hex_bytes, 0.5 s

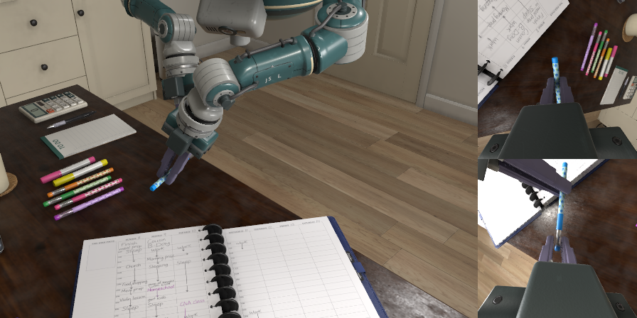R -100 476 813, 11 87 -48, -83 34 43, 12. L -139 481 727, -44 87 25, -77 -50 39, 8. Camera 595, -1 53 85, 100 2 0

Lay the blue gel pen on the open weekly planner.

75C7FF7BB800800800FFF8A9802802800800800FFF
